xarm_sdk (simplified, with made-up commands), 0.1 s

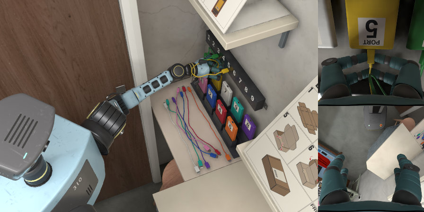R 328 -87 565, 0 0 -100, 0 100 0, 112, tips 19 -66 131, 19 66 131, -19 66 131, -19 -66 131. L 217 824 229, 66 73 -18, -74 67 -1, 6, tips 18 11 107, 19 -11 108, -19 -5 107, -19 5 107. Base. Camera 502 -124 1240, -34 50 -80, 87 49 -6
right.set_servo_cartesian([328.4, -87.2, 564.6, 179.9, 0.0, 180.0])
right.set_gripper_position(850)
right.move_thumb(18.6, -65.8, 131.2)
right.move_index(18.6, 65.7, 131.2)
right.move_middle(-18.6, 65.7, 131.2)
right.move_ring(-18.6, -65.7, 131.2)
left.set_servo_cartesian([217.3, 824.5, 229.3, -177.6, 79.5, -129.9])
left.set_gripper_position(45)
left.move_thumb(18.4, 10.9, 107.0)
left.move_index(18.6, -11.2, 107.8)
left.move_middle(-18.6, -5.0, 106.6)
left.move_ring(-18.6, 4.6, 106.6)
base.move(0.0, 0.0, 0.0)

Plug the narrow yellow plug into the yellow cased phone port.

right.set_servo_cartesian([330.0, -82.1, 564.7, 180.1, -0.1, 180.0])
left.set_servo_cartesian([216.3, 823.4, 230.9, -177.5, 79.8, -129.8])
left.set_gripper_position(220)
left.move_thumb(18.4, 27.9, 117.0)
left.move_index(18.6, -29.2, 118.8)
left.move_middle(-18.6, -27.0, 117.6)
left.move_ring(-18.6, 27.6, 117.6)
